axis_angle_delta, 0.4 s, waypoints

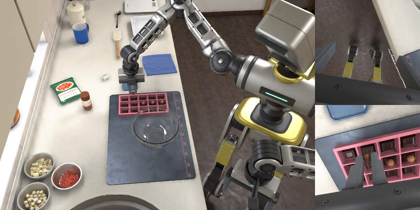R 178 -574 64, 0 0 -100, -63 78 0, 14. L 463 56 228, 0 0 -100, 0 -100 0, 110. Base. Camera 913 60 1011, -56 -38 -73, -56 83 0

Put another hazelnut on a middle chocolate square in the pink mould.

right position: 2.9 2.5 -0.7; rotation: 0.34 -0.88 -0.34 0.3; gripper: 1.2
left position: 0.0 0.0 0.0
base: 0.0 0.0 0.0
